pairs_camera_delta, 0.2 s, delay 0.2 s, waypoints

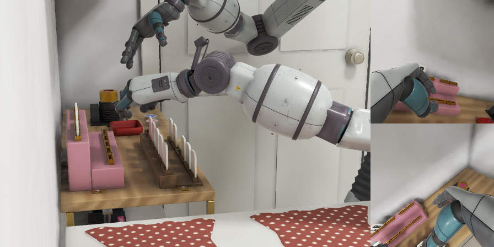R -117 -207 1693, -9 82 -57, -77 31 56, 119, tips 21 -14 152, 30 130 154, 6 130 155. L -119 -40 1455, -35 41 84, 92 -2 39, 21, tips 21 -37 153, 30 -78 155, 6 -79 155. Base. Camera 482, -1 -97 -25

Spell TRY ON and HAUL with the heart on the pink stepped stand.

R: position x=+0 y=+0 z=+0 rotation rx=+0.0 ry=+0.0 rz=+0.0 thumb thumb_x=+0 thumb_y=+0 thumb_z=+0 index index_x=+0 index_y=+0 index_z=+0 | L: position x=+45 y=+15 z=+32 rotation rx=-0.1 ry=+2.1 rz=-0.2 grip=-1 thumb thumb_x=+0 thumb_y=+0 thumb_z=+0 index index_x=+0 index_y=+0 index_z=+0 middle middle_x=+0 middle_y=+0 middle_z=+0 | base forward=+0 left=+0 turn_left=+0.0
